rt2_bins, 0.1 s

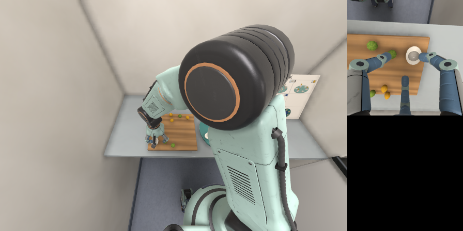R 323 301 32, 1 0 -100, 47 88 0, 64, tips 0 -40 147, 34 20 147, -34 20 147. Base. Head 0 54. Camera 42 211 642, 58 0 -81, 0 -100 0

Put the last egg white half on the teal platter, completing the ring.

0 128 133 128 128 128 127 141 128 128 128 128 128 128 128 128 128 128 128 128 128 128
